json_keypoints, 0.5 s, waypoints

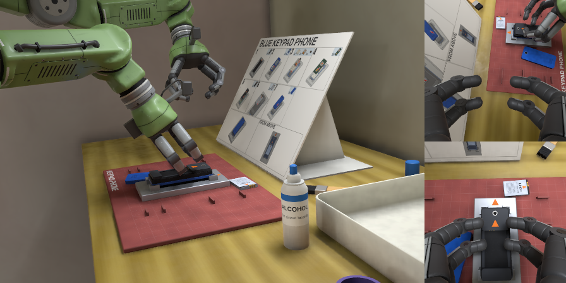R 511 -10 49, 49 -3 -87, -7 -100 0, 29, tips 18 -23 131, 18 23 130, -18 20 131, -18 -21 131. L 615 188 148, 0 -53 -85, -100 1 0, 38, tips 18 27 130, 18 -27 131, -18 -27 130, -18 27 130. Camera 275 -785 275, 34 91 -22, 93 -36 -8
{"right": {"points": [453.1, -5.5, 154.0, 513.1, 15.0, 49.2, 509.8, -34.1, 49.2], "thumb": [18.4, -22.7, 130.7], "index": [18.4, 22.5, 130.4], "middle": [-18.4, 20.0, 130.8], "ring": [-18.4, -20.6, 130.6]}, "left": {"points": [615.9, 251.6, 250.1, 586.4, 188.4, 148.2, 644.3, 188.0, 148.1], "thumb": [18.4, 27.2, 130.3], "index": [18.4, -26.7, 130.6], "middle": [-18.4, -26.5, 130.4], "ring": [-18.4, 26.6, 130.4]}}

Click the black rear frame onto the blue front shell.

{"right": {"points": [452.7, -5.2, 161.2, 513.9, 17.4, 56.9, 510.0, -36.6, 57.0], "thumb": [18.4, -25.2, 130.7], "index": [18.4, 25.1, 130.3], "middle": [-18.4, 25.9, 131.5], "ring": [-18.4, -26.0, 131.4]}, "left": {"points": [616.7, 252.2, 250.0, 587.0, 189.1, 148.1, 645.2, 188.7, 148.1], "index": [18.4, -27.2, 130.4], "middle": [-18.4, -26.8, 130.5], "ring": [-18.4, 26.9, 130.5]}}
